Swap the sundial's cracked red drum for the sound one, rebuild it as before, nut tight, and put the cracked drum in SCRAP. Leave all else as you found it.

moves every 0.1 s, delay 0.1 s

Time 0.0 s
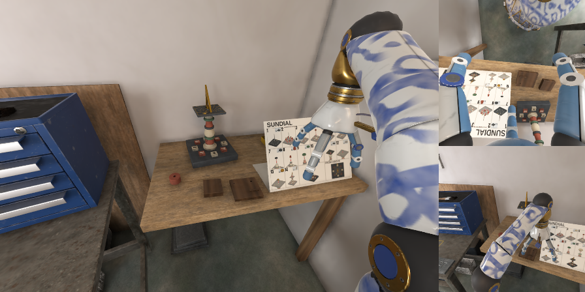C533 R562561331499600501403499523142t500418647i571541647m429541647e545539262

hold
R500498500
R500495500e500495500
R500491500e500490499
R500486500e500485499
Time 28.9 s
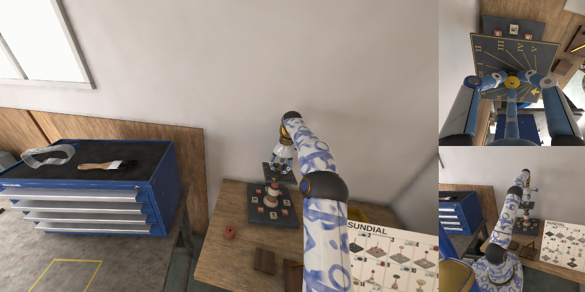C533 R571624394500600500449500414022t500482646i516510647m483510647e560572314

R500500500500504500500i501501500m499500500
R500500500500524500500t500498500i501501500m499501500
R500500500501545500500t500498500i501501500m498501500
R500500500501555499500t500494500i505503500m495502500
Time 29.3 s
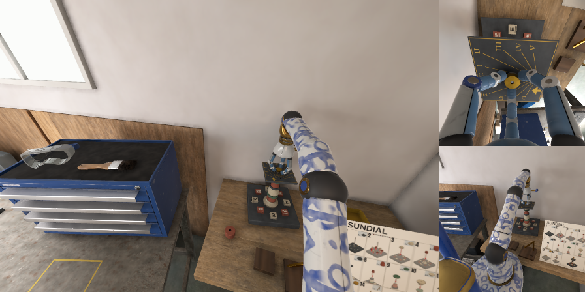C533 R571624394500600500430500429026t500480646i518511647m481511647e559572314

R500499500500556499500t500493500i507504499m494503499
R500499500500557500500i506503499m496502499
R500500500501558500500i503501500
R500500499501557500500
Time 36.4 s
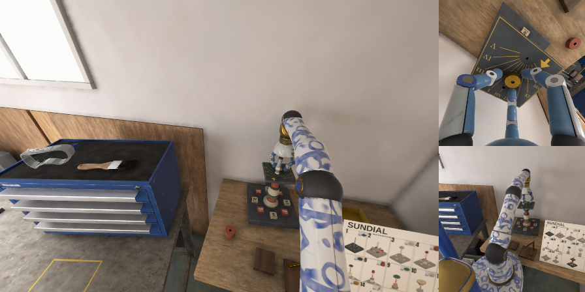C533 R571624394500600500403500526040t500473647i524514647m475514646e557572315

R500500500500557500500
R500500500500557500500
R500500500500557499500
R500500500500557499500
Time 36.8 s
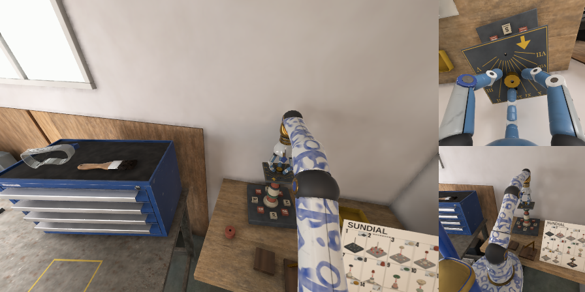C533 R571624394500600500455500589040t500473647i524514647m475514646e555572315

R500500500501557500500
R500499499501557500500
R500499499501557500500
R500500500501558500500e491500502
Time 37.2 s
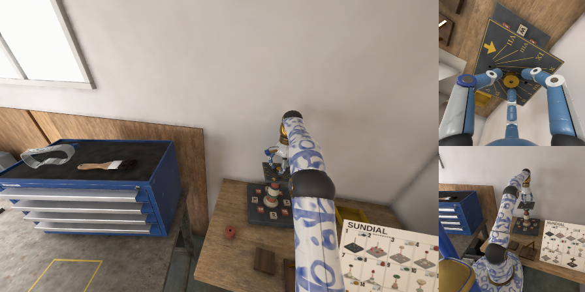C533 R571624394500600500537500593040t500473647i524514647m475514646e553572315

R500500500500557499500
R499499500500557499500
R500500500501557500500
R500500500501557500500
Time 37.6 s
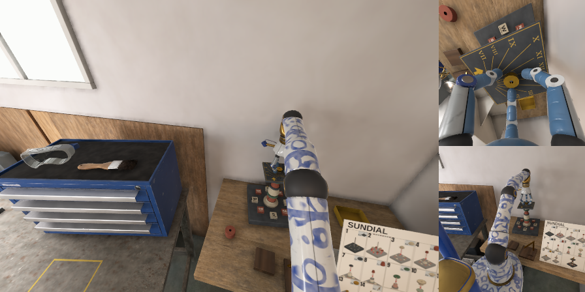C533 R571624394500600500594500533040t500473647i524514647m475514646e550573316

R500499500501557500500
R500500500500557499500t500503500i498498500m502499500
R500499499500557499500t500505500i496497500m504498500
R500500500501558500500t500505500
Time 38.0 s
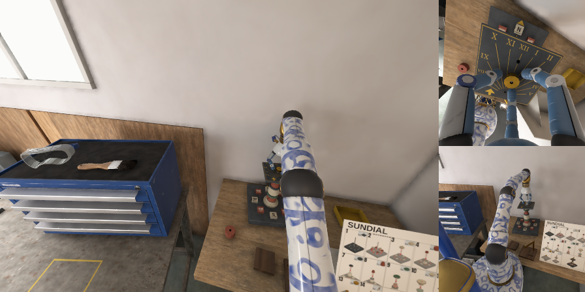C533 R571624394500600500587500451038t500474647i523514647m476514646e548573317

R500500500501558500500t500505500i496497500m504498500
R500500500500553500500t500505500i496498500m504498500
R500500500500533499500t500505500i496498500m504498500
Rt500505500i495498500m504498500
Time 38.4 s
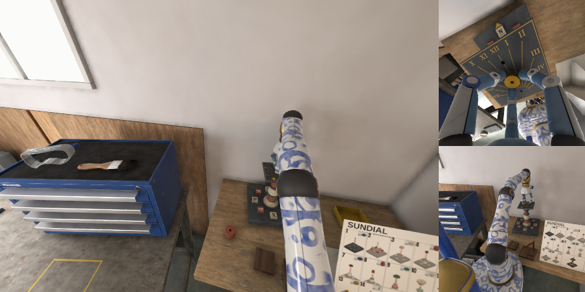C533 R571624394500600500528500404027t500480647i519511647m481511646e546574317

R500499499500502500500t500500499i500501500m501499500
R500500499500496500500t500506497i492496496m506496497
R500500500500476500500t500512494i485492492m513492493
R500499500499455500500t500514494i483490491m516491492
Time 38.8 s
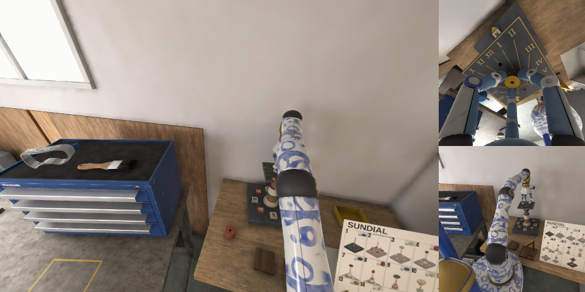C533 R571624394501600500529500404024t500481646i518510647m482510646e546573317

R500499499499445501500t500512495i486491492m513493493
R500499499500444501500t500512494i485490491m516492492
R501499499500443501500t500514493i483490490m518491490
R501499499500443500500t500515493i482489490
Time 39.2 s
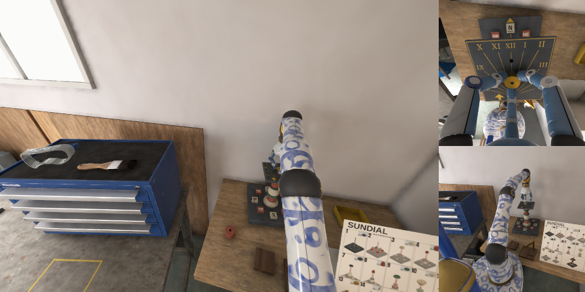C533 R571624394500600500593500464022t500482646i517509646m482510646e549573316

R501499500500443500500i482490490
R501499500499442500500
R501499500499442500500
R501499500500442500500
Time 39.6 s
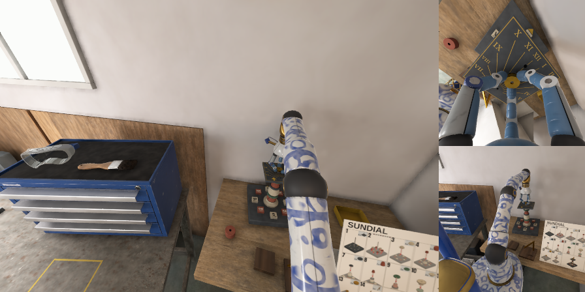C533 R571624394500600500593500536022t500482646i516509646m482509646e551572316

R501499500500443501500
R502499500499443500500
R502499501499442500500
R501499501500443500500
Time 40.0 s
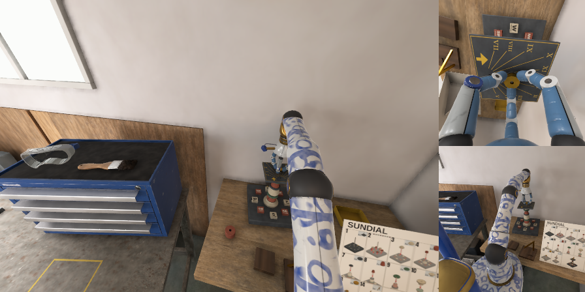C533 R571624394500600500534500594022t500482646i516509646m482509646e553572315

R501499501500443501500
R501499501499442500500
R501499501499442500500
R501499501500443500500
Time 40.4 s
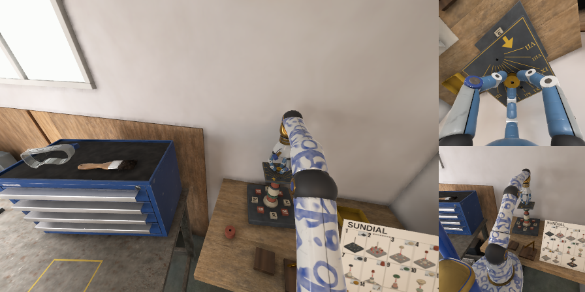C533 R571624394500600499452501588022t500482647i517509646m483509646e556572315

R501499501500443501500
R500499501500443501500
R500499501500443500500
R500499501500443500500
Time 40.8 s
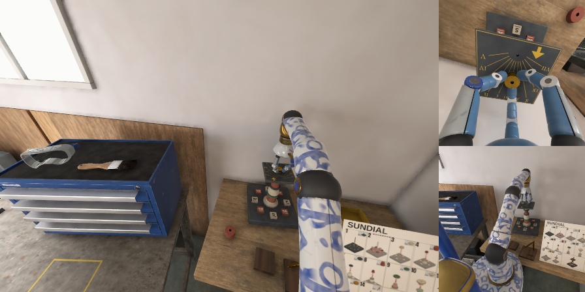C533 R571624394500600500402500522022t500482646i517509646m483510646e558572314

R500499501499443500500
R500499501499443500500
R500499501500443501500
R500499500500446501500
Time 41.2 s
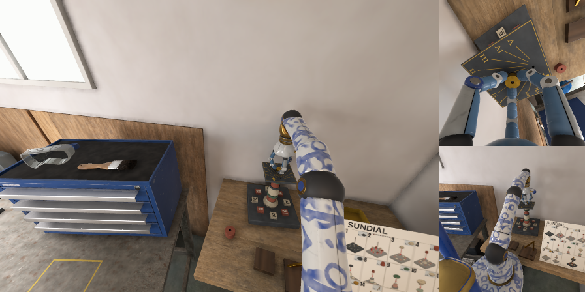C533 R571624394501600500419500442022t500483646i517509646m483510646e560573314

R500499500500466500500
hold
R500499500500498500500t500512494i484491492m515492493
Rt500510495i487492493m512494494
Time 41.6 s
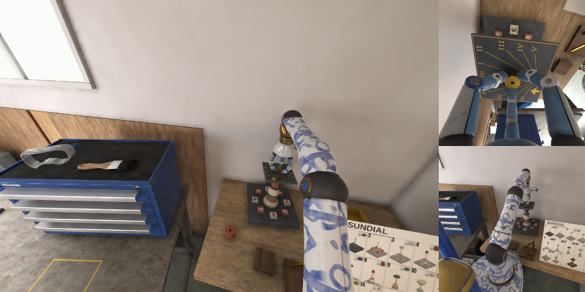C533 R571624394500600500449500414022t500483646i517509646m483510646e561573314

hold
hold
hold
R499499499
hold
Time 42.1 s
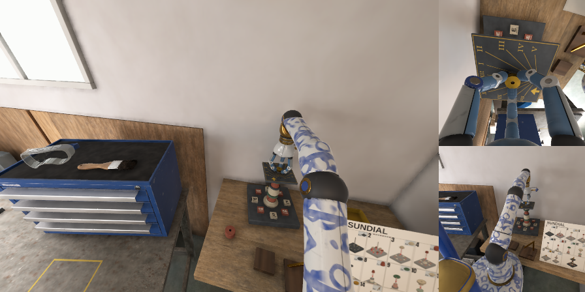C533 R571624394500600500449500414022t500483646i517509646m483511646e561573314

hold
Rt500508496i490495495m509495496
Rt500503499i496498499m503498499
Rt500499500i501500500m499500500
R500499500500504500500t500499500i501501500m499501500
R500499500500523500500t500499500i502501500m498501500
R500499500501545500500t500498500m498501500
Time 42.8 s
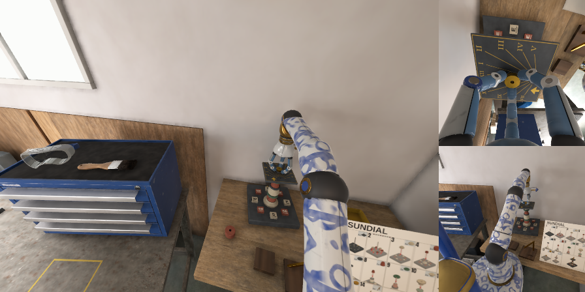C533 R571623394500600500443500418026t500480647i519510647m481511646e560573314

R500499500501555500500t500493500i504503500m495503500
R500500499500557500500t500493500i505503500
R500500500500558500500t500494500i504503500
R500500500500557499500e491499502
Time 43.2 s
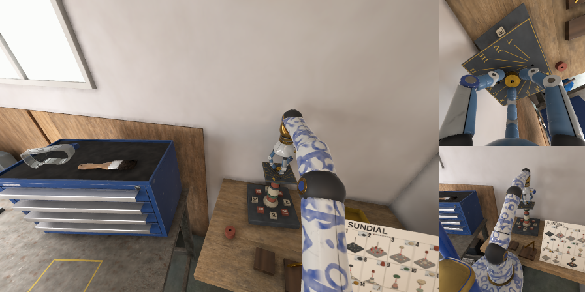C533 R571623394500600500401500483037t500474647i523513647m477514646e558572315

R500500500501557499500
R500500500501557500500
R500499500501557500500
R500499500500557500500
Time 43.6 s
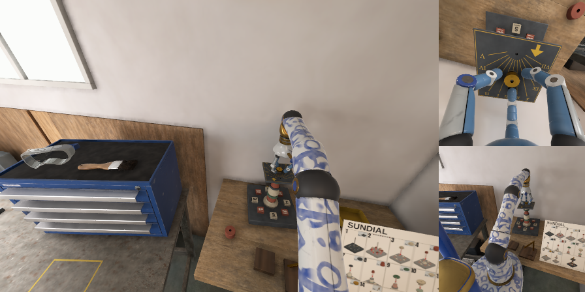C533 R571624394500600500422500563040t500472647i524514647m476514646e555572315

R500499499500557500500
R500500499500557500500
R500500500501558499500
R500500500501557499500
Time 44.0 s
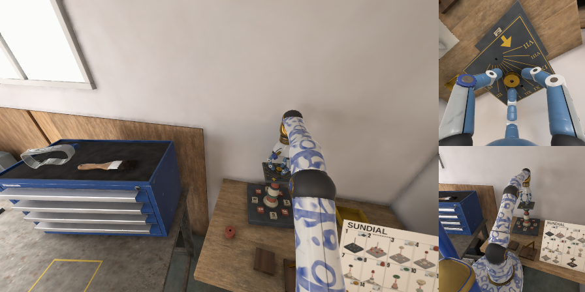C533 R571624394500600500496500600040t500472647i524514647m476514646e553572315

R500500500501557500500
R501499500500557500500
R500500500500557500500
R500500500501556500500
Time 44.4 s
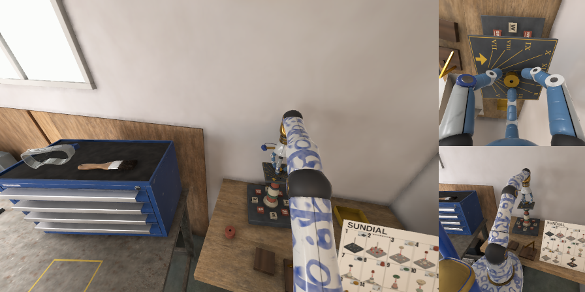C533 R571623394500600500573500569040t500472647i524514647m476514646e551573316

R500499499501557499500
R500499500500557499500
R500500500500557500500
R500500500501558500500t500503500i497498500m501499501
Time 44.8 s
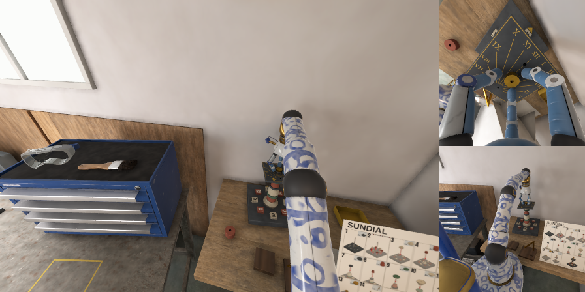C533 R571624394500600500600500491040t500472647i524514647m476514646e549573316

R500499499501556499500t500506500i495497500m503498501
R500499500501556499500i495497500m504498500
R500500500500557500500t500506500i495497500m505497500
R500500500500553500500t500506500i495497500m505497500
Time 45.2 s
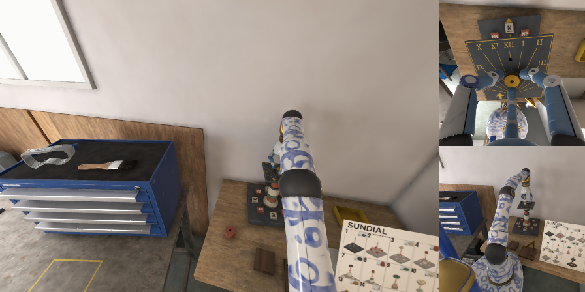C533 R571623394500600500560500420031t500477647i520511647m479513647e547573317

R500500500500534500500t500505500i495497500m505497500
Rt500501500i498500500m505497500
R500500500500502500500t500504498i494498497m504497498
R500500500500496500500t500510495i487494493m510493494
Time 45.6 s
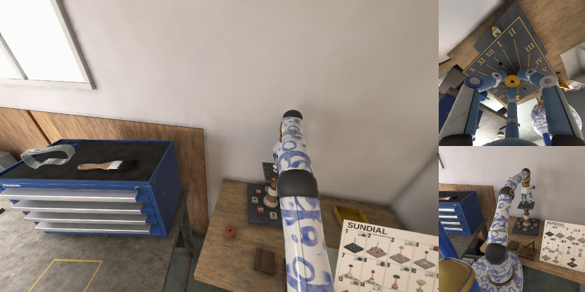C533 R571623394500600500523500403025t500480647i518509648m483511648e547574317

R500500500500477500500t500515493i481490489m516490490
R500500500500455500500t500512495i484492492m513492493
R500499499500445500500i485490492m515492492
R500499499500444500500t500513494i484489491m517492491
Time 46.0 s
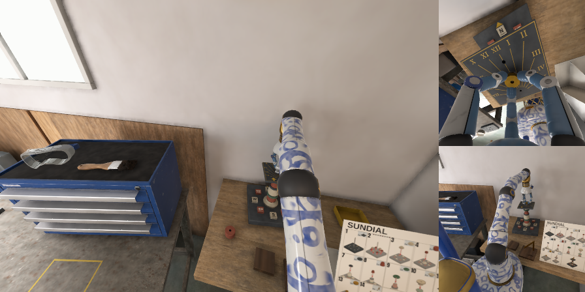C533 R571624394500600500562500422022t500482646i516510646m482509647e548573317

R500499500499442500500t500515493i482488490m519491490
R500499500499442501500i481488489m520491489
R501499500500443501500
R501499500500443501500i482487489
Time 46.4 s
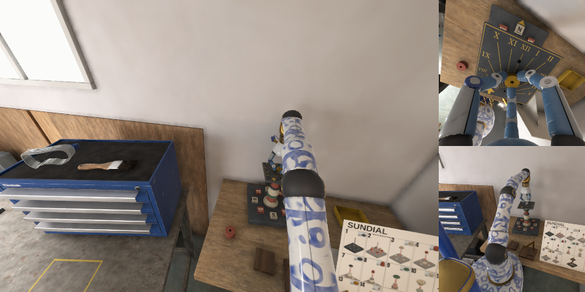C533 R571624394500600500600500495021t500482646i516510646m483509646e550572316

R501499500500443500500
R501499500499443500500
R501499500499443500500e502502501
R501500500500442500500
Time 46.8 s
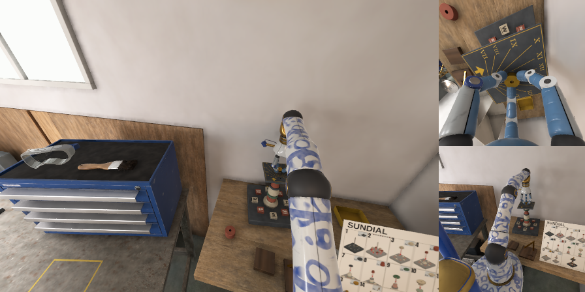C533 R571624394500600500570500572021t500482647i516509646m483509646e552572316

R500499500500443501500
R501499501499442500500
R501500501499442500500
R500499500500443500500
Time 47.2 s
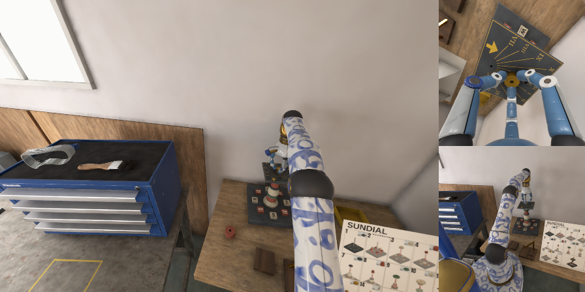C533 R571624394500600500493500600021t500481647i517508646m484509646e554572315

R500499501500443501500
R500499501499442500500
R500499501499442500500
R500500500500443500500
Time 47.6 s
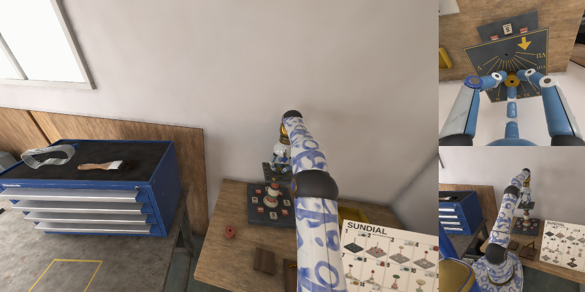C533 R571623394500600499420501560021t500481647i517508647m484509646e556573315

R500500500500444501500t500516492m518491490
R500499500499443501500
R500499501499442500500
R500499500500442500500
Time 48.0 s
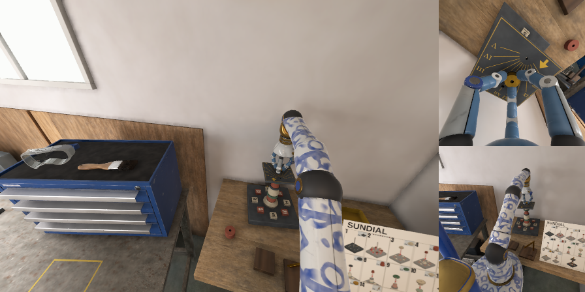C533 R571623394500600499402500480021t500482646i517508647m484510646e558573315

R500500500500443500500
R500500500500447500500
R500499500500466500500
hold
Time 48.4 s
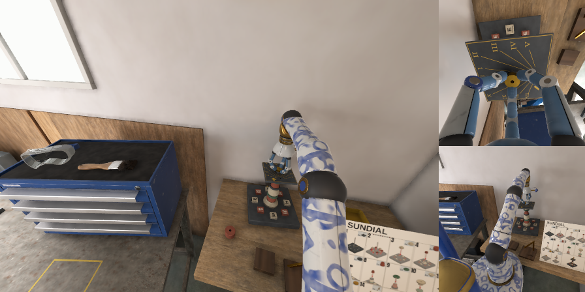C533 R571623394500600500445501416021t500482646i517508647m484510646e560572314

R500500500500498500500t500513494i483490491m515491492
Rt500511495i486492493m512493494
hold
Rt500508497i489493495m509495496
Rt500503499i496497499m504498499
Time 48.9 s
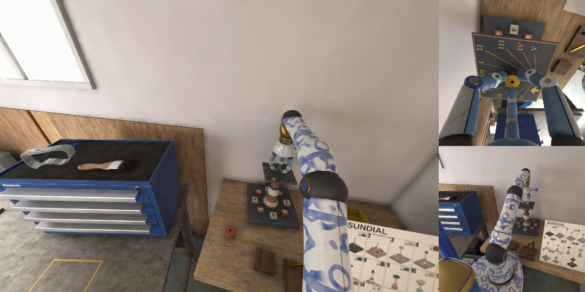C533 R571623394501600500449501414024t500481647i518509647m483510647e560572314

Rt500499500i501500500m500500499
Rt500499500m499500500
R500500500500504500500t500498499i501501499m499501499
R500500500500524500500t500498500i502501500m498501500
R500500500500545500500t500494500i505503500m495503500
R500499500501554500500t500493500i506504500m493503500
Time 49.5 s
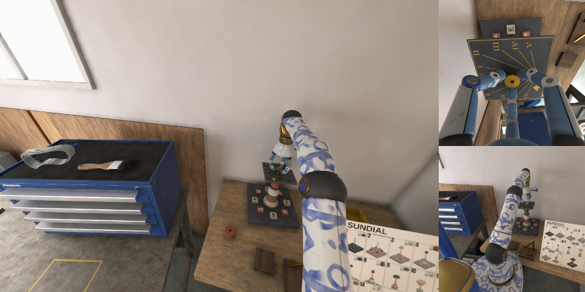C533 R571623394500600500423500436029t500478647i520511647m480512646e559572314

R501499500501556500500i504503500m495502500
R500499500500557500500
R500500500500558500500
R500500500500558499500
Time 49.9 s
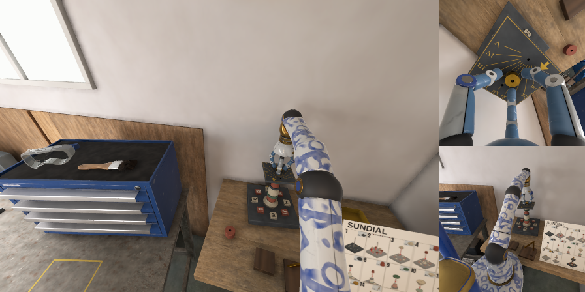C533 R571623394500600500401500515040t500472646i524513647m476514646e557573315

R500500499501557499500
R500500499501557500500
R500499500501557500500
R500499500500557500500
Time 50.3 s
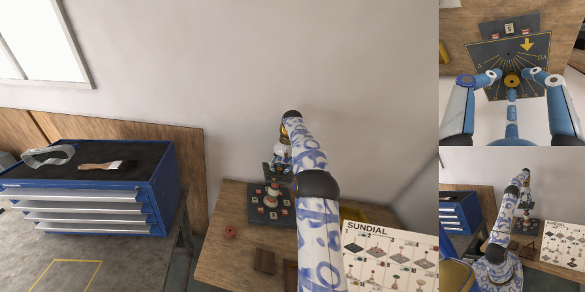C533 R571623394500600500446500584040t500472646i524513647m476514646e555572315

R500500500500557500500
R500500500501557500500
R500500499501558499500
R500500500500557499500
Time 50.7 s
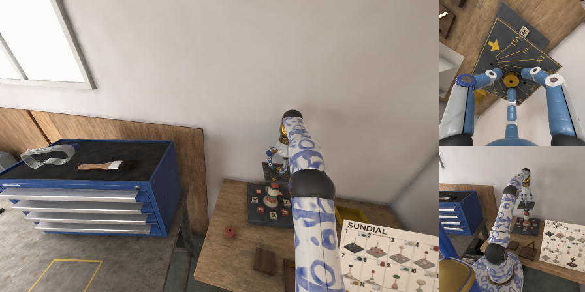C533 R571623394500600500528500596040t500472646i524513647m476514646e553572315

R500499500500557500500
R501500500501557500500
R500500499501557500500
R500499500501557500500
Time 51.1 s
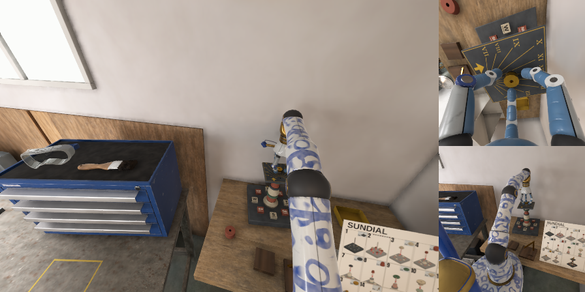C533 R571623394500600500590500543040t500472646i524513647m476514646e551572316

R500500500501557499500
R500500500500557499500
R500499500500557500500t500502500i496499499m502499500
R500500500501557500500t500505500i494497499m504498500e493503503
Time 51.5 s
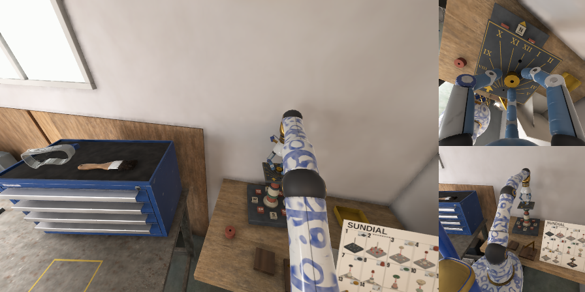C533 R571623394500600500592500461039t500472646i524513647m476514646e549573317

R499499500501557499500
R499499500501557499500t500505500i496498500m504498500
R500500500500553500500t500505500i496498500m504498500
R501500499500533500500t500505500i501500500m504498500
